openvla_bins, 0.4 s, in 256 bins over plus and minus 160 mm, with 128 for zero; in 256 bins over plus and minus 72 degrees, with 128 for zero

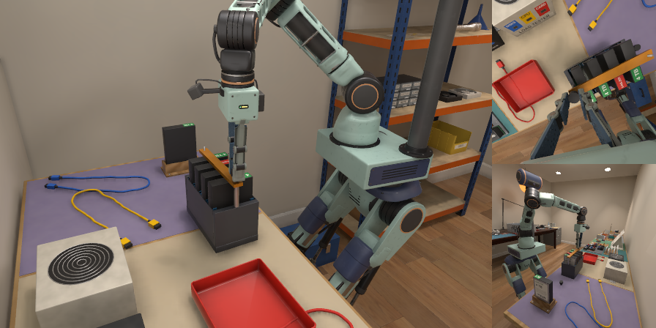R -20 9 794, -2 89 45, -26 -44 86, 23. Base. Camera 569, 1 -90 -44

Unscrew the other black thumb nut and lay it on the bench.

128 128 128 128 128 128 63 128 128 128
